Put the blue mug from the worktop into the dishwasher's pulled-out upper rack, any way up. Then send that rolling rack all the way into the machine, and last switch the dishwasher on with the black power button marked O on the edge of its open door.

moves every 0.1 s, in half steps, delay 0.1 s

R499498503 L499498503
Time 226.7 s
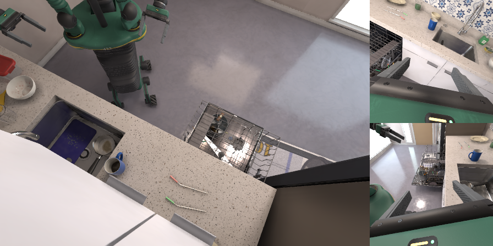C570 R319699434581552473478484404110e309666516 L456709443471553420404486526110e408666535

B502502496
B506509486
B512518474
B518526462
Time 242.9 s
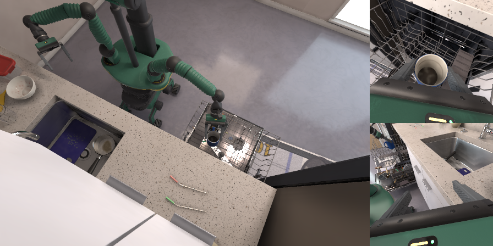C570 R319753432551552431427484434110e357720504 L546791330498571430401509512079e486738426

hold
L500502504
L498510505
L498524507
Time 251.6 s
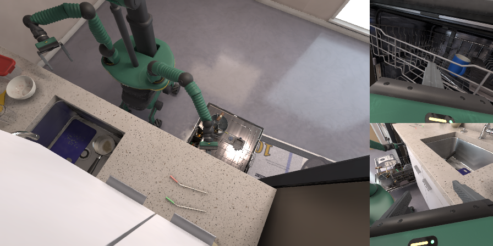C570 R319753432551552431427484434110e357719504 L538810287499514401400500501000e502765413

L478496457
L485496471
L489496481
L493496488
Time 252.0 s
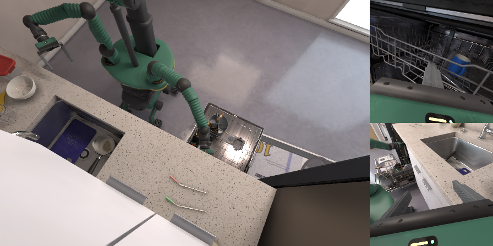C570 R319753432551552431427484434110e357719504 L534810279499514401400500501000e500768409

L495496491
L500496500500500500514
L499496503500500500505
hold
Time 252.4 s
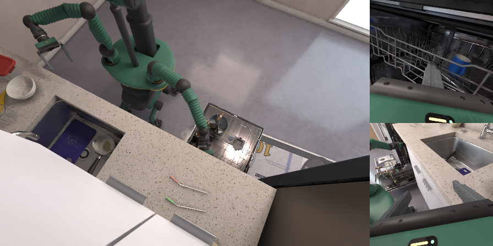C570 R319753432551552431427484434110e357719504 L533810278500514401400500500003e500769409

L498496501
hold
L501496504
L506496515
L513494529
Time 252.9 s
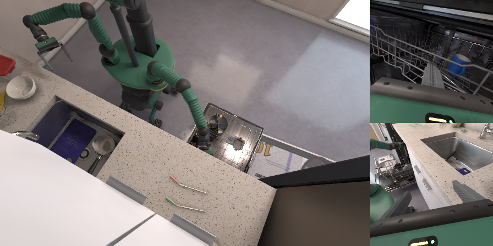C570 R319753432551552431427484434110e357719504 L534810278500514401400500500000e500768409

L525492548
L535492566
L537494576
L538496580
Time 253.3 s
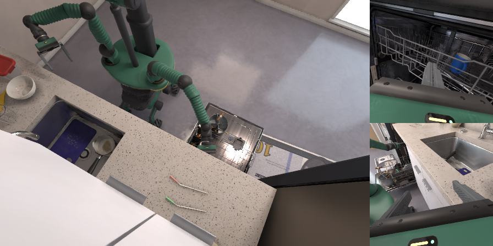C570 R319753432551552432427484434110e357719504 L540810289500514401400500500000e504763417

L541496581
L541496581
L540496579
L536496572
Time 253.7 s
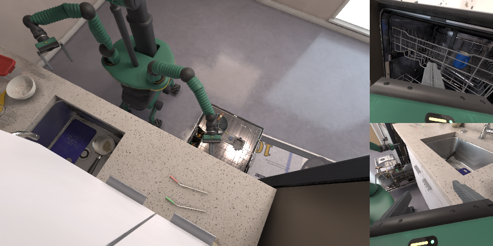C570 R319753432551552431427484434110e357719504 L548810306500514401400500500000e507758426

L527496554
L514496533
L506496515
L502496506
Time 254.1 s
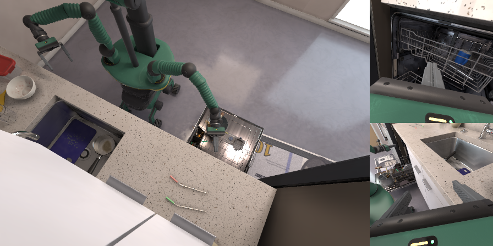C570 R319753432551552431427484434110e357719504 L553810315500514401400500500000e508757430

hold
hold
hold
B497501500
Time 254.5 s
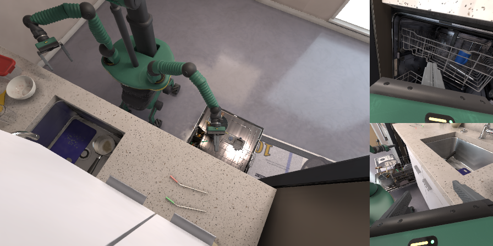C570 R319753432551552431427484434110e357719504 L554810315500514401400500500000e508757430

B490504499
B482508499
L502496506498500501500 B474512498
B466516498
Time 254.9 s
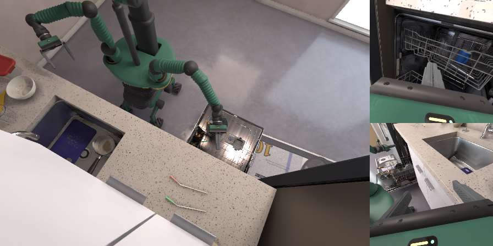C570 R323753436551552431427485434110e361719507 L557810319500514401400500501000e512757433

B459519497
B453521497
B447523497
B443525496
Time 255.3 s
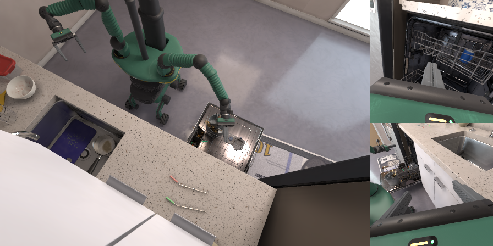C570 R341753453550552431426485435110e380719526 L574810334498514401400500502000e531757450

B441527496
B439528496
L500498500 B439527496
B440527497
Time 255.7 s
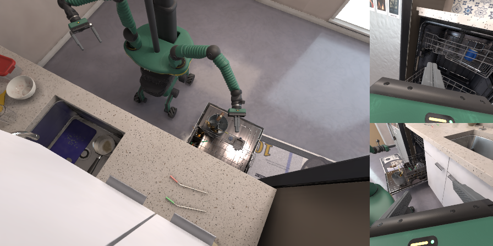C570 R363753474549552430425484436110e403719546 L594810352497514401400500503000e552757468

B442526497
B445525496
B449522496
B455520497
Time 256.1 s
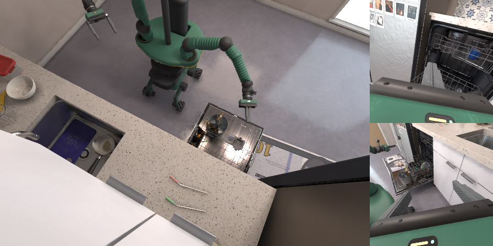C570 R380753491549552430425484436110e419719560 L611810367496514401400500504000e568757481

B462517498
B469514498
B477510499
B486507499
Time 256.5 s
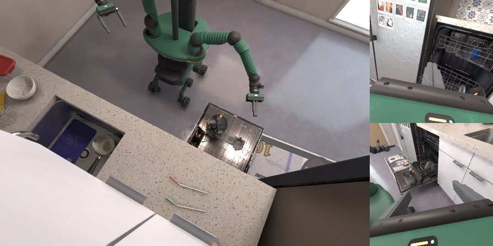C570 R394753504548552429424484437110e435719574 L624810378495514401400500505000e584757494

B494503499
B497504500
B494510500
B489518499
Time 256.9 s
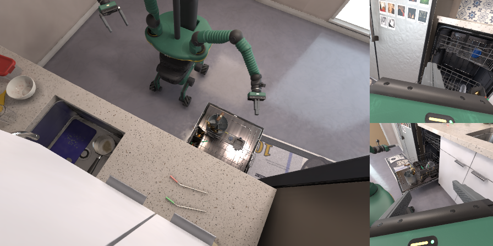C570 R396753505548552429424485437110e437719575 L625809379495514401400500505000e586757495

B484526498
B479533497
B475539497
B472544496
